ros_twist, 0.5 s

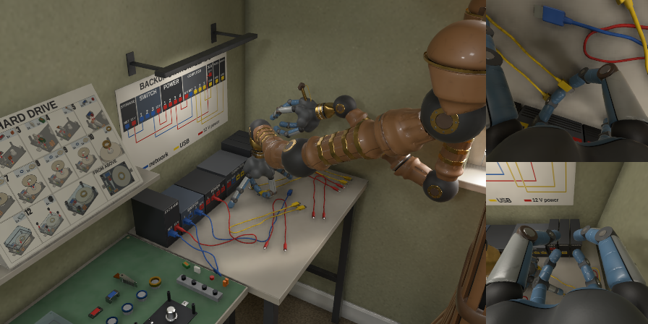R 751 -309 248, 91 -1 -40, -29 -70 -65, 42, tips 0 -31 179, 31 0 179, 0 31 179, -31 0 179. L 734 -148 2, 0 -6 -100, -93 37 -2, 18, tips 0 19 163, 146 0 157, 0 -18 162, -147 0 156. Base. Camera -11 1209 1011, 45 -74 -49, -85 -52 0

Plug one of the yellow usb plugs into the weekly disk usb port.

right_twist: {linear: {x: 0.000, y: 0.000, z: 0.000}, angular: {x: 0.00, y: 0.00, z: 0.00}}
right_gripper: {position: 0.043}
right_thumb: {thumb_x: 0.000, thumb_y: 0.000, thumb_z: 0.000}
right_index: {index_x: 0.000, index_y: 0.000, index_z: 0.000}
right_middle: {middle_x: 0.000, middle_y: 0.000, middle_z: 0.000}
right_ring: {ring_x: 0.000, ring_y: 0.000, ring_z: 0.000}
left_twist: {linear: {x: 0.000, y: 0.000, z: 0.000}, angular: {x: 0.00, y: 0.00, z: 0.00}}
left_gripper: {position: 0.000}
left_thumb: {thumb_x: 0.000, thumb_y: -0.020, thumb_z: -0.014}
left_index: {index_x: -0.015, index_y: 0.000, index_z: 0.011}
left_middle: {middle_x: 0.002, middle_y: 0.028, middle_z: -0.022}
left_ring: {ring_x: 0.011, ring_y: 0.000, ring_z: 0.009}
cmd_vel: {linear: {x: 0.000, y: 0.000}, angular: {z: 0.000}}
